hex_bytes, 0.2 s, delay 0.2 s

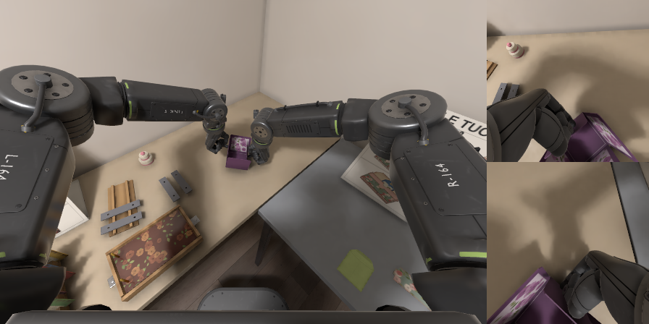R 26 513 455, -64 75 15, 77 63 9, 0, tips 18 37 68, 14 40 105, 5 36 62, -8 33 56, -19 32 50. L -62 464 460, 57 81 13, 82 -56 -12, 0, tips 18 -37 67, 14 -40 105, 5 -36 62, -8 -34 55, -19 -33 50. Base. Head 0 50. Camera 533, 0 77 64, 100 0 0

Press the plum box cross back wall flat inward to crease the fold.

800800800800800800FFF8008008008008008008008008008008008008008008007F782789A800800800FFF800800800800800800800800800800800800800800800800800800800800
